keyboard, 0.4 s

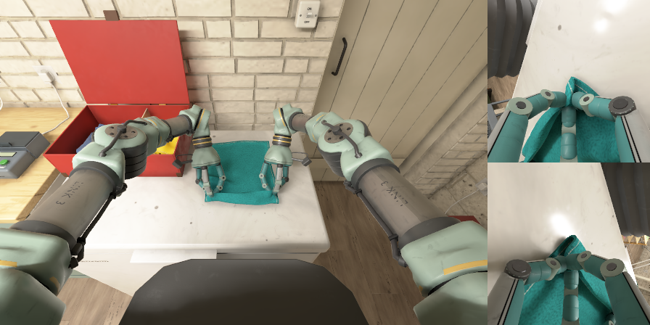R 96 577 389, -16 74 -65, -84 -45 -30, 2, tips 0 -9 143, 7 -1 142, -7 7 143. L -104 575 379, 16 74 -65, -84 45 30, 6, tips 0 12 143, 10 -6 144, -9 -5 144. Base. Head 0 48. Camera 601, 0 75 66, 100 0 0

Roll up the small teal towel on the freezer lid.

R> z13 L> a1 r6 w4 z32 thumb 0 12 3 index 14 -9 6 middle -15 -9 6
